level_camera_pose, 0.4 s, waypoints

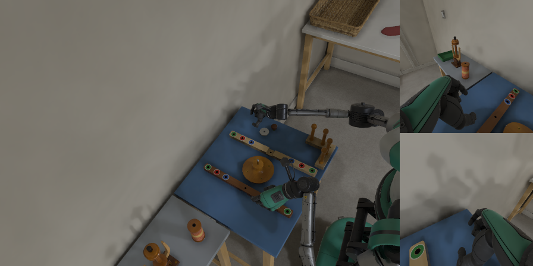R 63 1360 1063, -56 83 -5, -6 2 100, 37, tips 15 11 112, 15 82 113, 6 44 74, -10 41 66, -22 39 60. L 54 1212 583, -32 81 49, 84 0 55, 28, tips 15 -17 124, 15 -77 126, 6 -43 74, -10 -40 66, -22 -39 60. Base. Camera 1401, -12 80 59, 99 15 0
R516840516444583495494502600037t500500500i500500500m500500500r500500500l500500500 L513803396468581549584500555028t500500500i500500500m500500500r500500500l500500500 B500500500

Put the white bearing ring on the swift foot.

R523840509451583473454501589036m500500501 Ll501500501
